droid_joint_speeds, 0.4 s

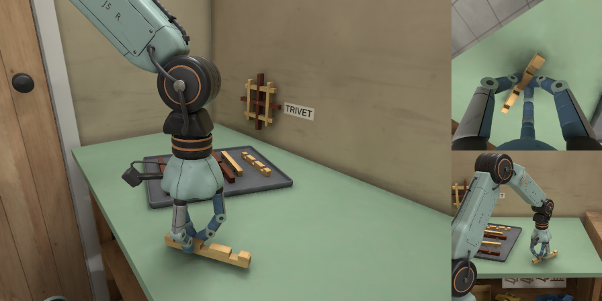R joints 45 27 100 7 46 -79, 328 -359 30, -4 -2 -100, 86 50 -5, 7, tips 0 -16 146, 6 8 144, -5 8 143. Torso joints 166. Camera 127 -696 332, 58 73 -35, 78 -62 0

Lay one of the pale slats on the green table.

[0.00, 0.03, 0.02, 0.02, -0.07, -0.01, 0.94, 0.000, 0.000, 0.000, 0.000, 0.000, 0.000, 0.000, 0.000, 0.000, 0.000]
